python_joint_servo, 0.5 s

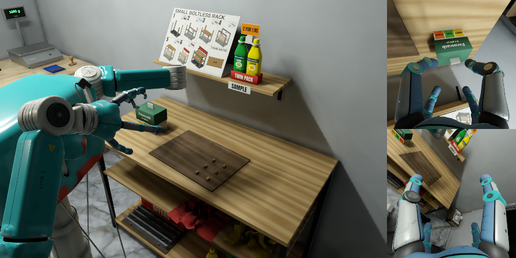R joints 69 40 -18 127 82 -78 111, 373 -33 560, 31 83 -46, 94 -33 4, 126, tips 0 -73 123, 72 0 123, 0 72 123, -72 0 123. L joints 77 46 131 144 -31 -83 -161, 17 643 253, 2 66 -75, -92 -27 -27, 69, tips 0 41 123, 41 0 123, 0 -41 123, -42 0 123. Torso joints 561. Base. Camera 675 -564 905, -25 81 -52, 96 28 -1
right.servo_j([1.203, 0.697, -0.313, 2.216, 1.439, -1.355, 1.929])
right.gripper.move(0.126)
right.move_thumb(0.000, -0.073, 0.123)
right.move_index(0.072, 0.000, 0.123)
right.move_middle(0.000, 0.072, 0.123)
right.move_ring(-0.072, 0.000, 0.123)
left.servo_j([1.344, 0.803, 2.289, 2.520, -0.536, -1.449, -2.818])
left.gripper.move(0.069)
left.move_thumb(0.000, 0.041, 0.123)
left.move_index(0.041, 0.000, 0.123)
left.move_middle(0.000, -0.041, 0.123)
left.move_ring(-0.042, 0.000, 0.123)
torso.move(0.561)
base.move(0.000, 0.000, 0.000)

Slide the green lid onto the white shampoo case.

finish()
